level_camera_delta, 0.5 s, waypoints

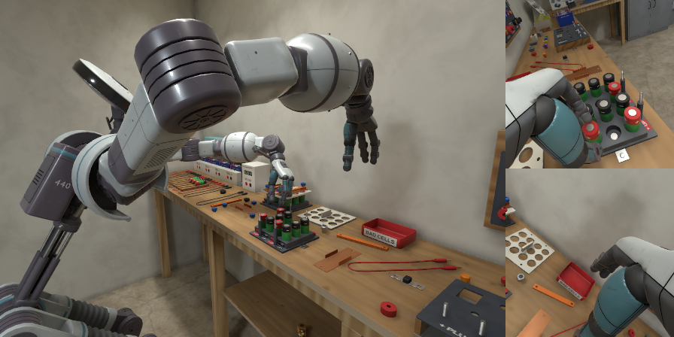R 304 152 787, 0 100 0, 70 0 72, 119, tips 21 -14 152, 30 130 154, 6 130 155. L 88 354 1060, -24 95 -21, -59 3 80, 21, tips 21 -29 153, 22 -87 155, 9 -54 93. Base. Camera 464, -1 20 98, 100 3 0

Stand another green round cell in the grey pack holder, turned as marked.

R500500500500500500500 L379503666518497471501t500500500i500500500m500500500 B500500500
